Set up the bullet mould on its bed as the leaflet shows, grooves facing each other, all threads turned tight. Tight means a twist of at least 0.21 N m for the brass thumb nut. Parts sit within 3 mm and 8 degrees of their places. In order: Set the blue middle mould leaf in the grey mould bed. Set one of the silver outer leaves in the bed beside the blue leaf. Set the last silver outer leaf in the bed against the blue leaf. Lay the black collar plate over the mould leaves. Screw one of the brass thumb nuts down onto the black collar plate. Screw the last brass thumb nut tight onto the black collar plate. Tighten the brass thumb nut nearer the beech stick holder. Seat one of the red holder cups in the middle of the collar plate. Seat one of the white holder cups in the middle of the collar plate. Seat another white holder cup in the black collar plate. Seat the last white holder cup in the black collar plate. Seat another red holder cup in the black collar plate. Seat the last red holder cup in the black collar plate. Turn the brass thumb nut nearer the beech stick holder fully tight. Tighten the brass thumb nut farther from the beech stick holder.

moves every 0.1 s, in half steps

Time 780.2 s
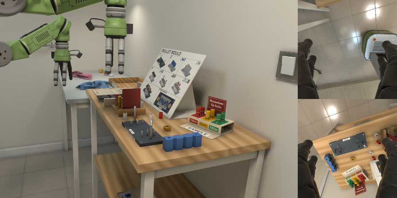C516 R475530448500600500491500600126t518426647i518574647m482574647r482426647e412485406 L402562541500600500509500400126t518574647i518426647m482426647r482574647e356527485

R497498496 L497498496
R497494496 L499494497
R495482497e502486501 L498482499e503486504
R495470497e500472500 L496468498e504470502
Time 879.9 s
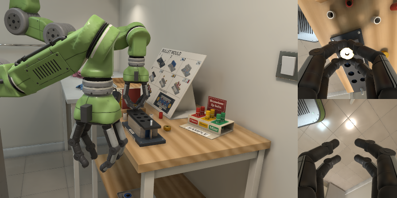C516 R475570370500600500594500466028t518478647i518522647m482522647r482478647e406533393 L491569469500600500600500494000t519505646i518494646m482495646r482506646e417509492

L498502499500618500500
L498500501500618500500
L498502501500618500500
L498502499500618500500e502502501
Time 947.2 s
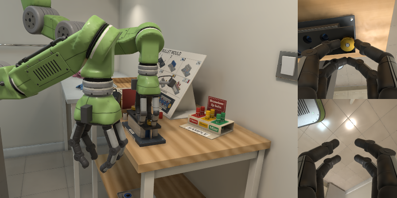C516 R475571370500600500594500466028t518478647i518522647m482522647r482478647e406535393 L501570432500600500524500403019t520517646i518482646m482495642r482505642e434508472

L498496506501534498500i504539477
L496496505501526498500i504539477
Li504539477
Li504539477
Li504539477
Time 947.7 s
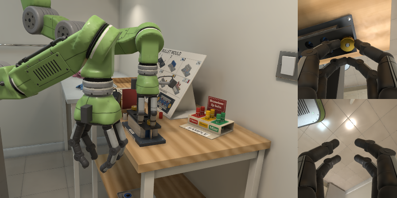C516 R475571370500600500594500466028t518478647i518522647m482522647r482478647e406534393 L501570432500600500509500400020t520517646i518482646m482495642r482505642e434507473

L498496501500506500500i505539477
L499496504500520500500i505539477
L498496506501534498500i505539477
L498496506501526498500i505539477
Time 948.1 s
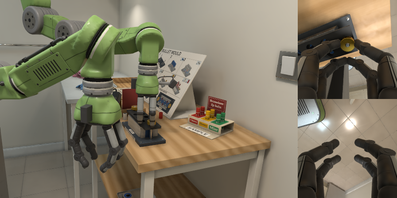C516 R475570370500600500594500466028t518478647i518522647m482522647r482478647e406534393 L501570433500600500501500400020t520517646i518482646m482495642r482505642e434507473

L497496503500512500500i505539477
Li505539477
Lt497473486i505539477
Li506539477
Li506539477
L498494501i506539477
L498492499i506539477
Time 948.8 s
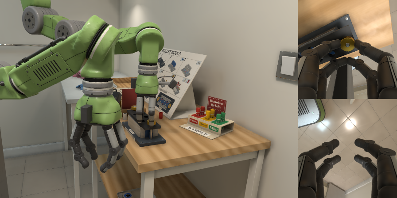C516 R475571370500600500594500466028t518478647i518522647m482522647r482478647e406535393 L500570433500600500493500400020t519518646i518482646m482495642r482505642e434507473

Li506539477
Li506539477
Li506539477
Li506539477
L498498501500500500500i506540477
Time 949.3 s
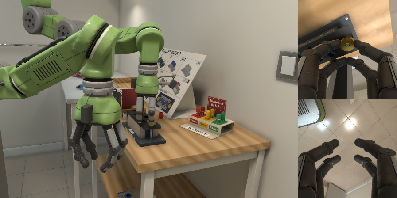C516 R475571370500600500594500466028t518478647i518522647m482522647r482478647e406535393 L500570433499600500494500400020t519518646i518482646m482495642r482505642e434507473

Li506540477
Li506539477
Li506539477
Lt499483493i503526489m500516492r500484492
Lt500497499i501505499m500503499r500497499
Lt500501500i500499500m500499500r500501500
Lt500502500i500499500m500498500r500502500
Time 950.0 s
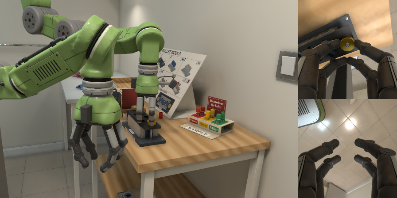C516 R475570370500600500594500466028t518478647i518522647m482522647r482478647e406534393 L500570433499600500495500400023t519519647i518480647m482493643r482506643e435507473

Li500499499m500498499r500502499
Lt500502500i500499500m500497500r500503500
Lt499506500i500495500m500489502r500512502
Li500494499m500486503r500514503
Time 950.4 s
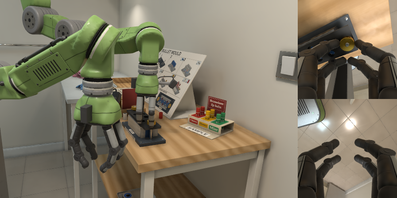C516 R475571370500600500594500466028t518478647i518522647m482522647r482478647e406534393 L500570433499600500494500400029t519522647i518477647m482489643r482510643e435507473

Lt499503500i500496499m500487503r500513503
Li500499500m500492502r500508502
Lm500495502r500505502
Li500501500r500503501
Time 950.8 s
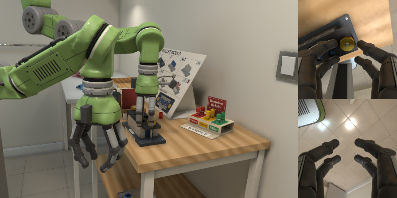C516 R475570370500600500594500466028t518478647i518522647m482522647r482478647e406534393 L500570433499600500494500400036t518525647i518474647m482476646r482524646e435507473

L497492503i500501500
L497476503499502498500
L499466504499498498500
L496470507500482500500
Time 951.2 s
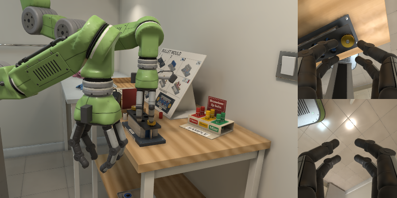C516 R475571370500600500594500466028t518478647i518522647m482522647r482478647e406534393 L500565433500600500496500400035t518525647i518475646m482475647r482525647e434506473

L494478513500462500500
L495484519500442500500
L493486525500426500500t500503500i500497500m500497500r500503500
L490490528500416500500
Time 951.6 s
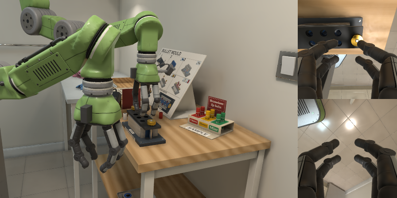C516 R475571370500600500594500466028t518478647i518522647m482522647r482478647e406534393 L499562437501600500541500409037t518527647i518474647m482474647r482526647e432507475

L492494529500412500500m500497500r500503500
L492496529499410502500i500499500
L492498529499410502500
L492498529500410500500
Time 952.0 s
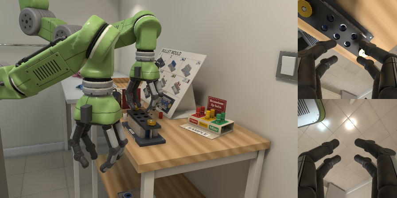C516 R475570370500600500594500466028t518478647i518522647m482522647r482478647e406534393 L498561442500600500585500447040t518528647i518472647m482472647r482528647e430511479

L492498529500410500500
L490500528500412500500
L492500529500410500500
L492500529500410500500
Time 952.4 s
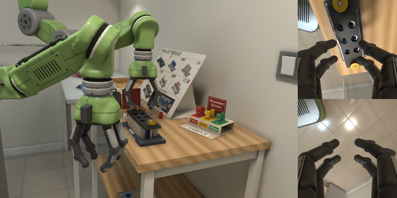C516 R475570370500600500594500466028t518478647i518522647m482522647r482478647e406534393 L497562449501600500598499521040t518528647i518472647m482472647r482528647e428515482

L492502529499410502500
L491500526499410502500
L492502529500410500500
L492502529500410500500
